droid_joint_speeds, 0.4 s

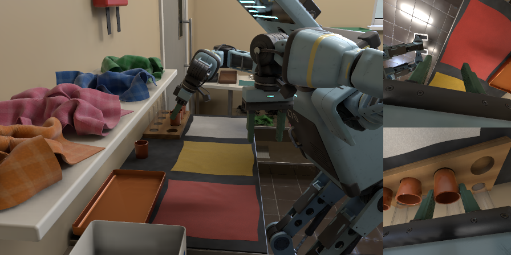R joints 127 64 -98 128 -115 84 -97, 497 -308 63, 45 -15 -88, 31 95 0, 46. L joints -8 114 63 131 120 -95 -34, 345 292 188, 0 1 -100, 100 -9 0, 59. Torso joints 388. Base. Camera 645 1041 498, -15 -93 -34, -99 16 -1

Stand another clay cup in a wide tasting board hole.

[-0.04, 0.00, -0.02, 0.00, -0.05, -0.03, 0.02, 0.65, 0.00, 0.00, 0.00, 0.00, 0.00, 0.00, 0.00, 0.46, 0.000, 0.000, 0.000, 0.000]
